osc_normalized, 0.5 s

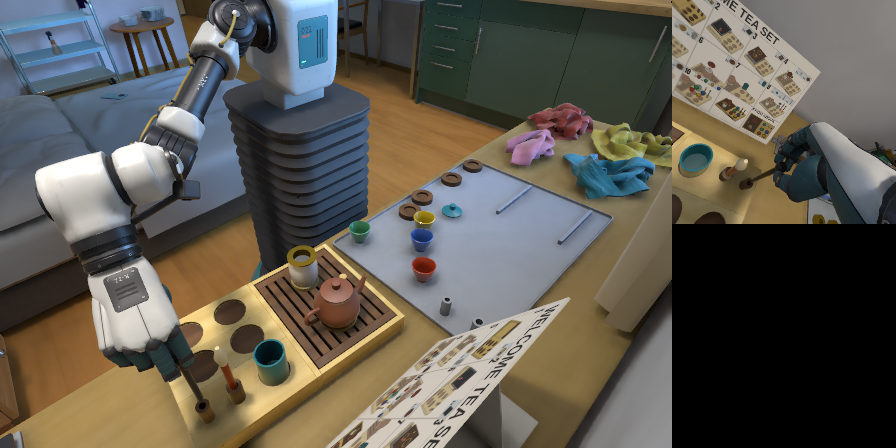R 560 -571 210, 0 -1 -100, 100 -10 0, 6, tips 15 37 123, 24 60 125, 6 57 124, -10 43 56, -22 42 51. Base. Camera 901 -565 631, -62 46 -63, 62 78 -4

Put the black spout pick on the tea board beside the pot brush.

[-0.009, -0.003, -0.009, 0.000, 0.000, 0.000, 1.00, 0.000, 0.000, 0.000, 0.000, 0.000, 0.000, 0.000, 0.000, 0.000, 0.000, 0.000, 0.000, 0.000, 0.000, 0.000, 0.000, 0.000, 0.000]
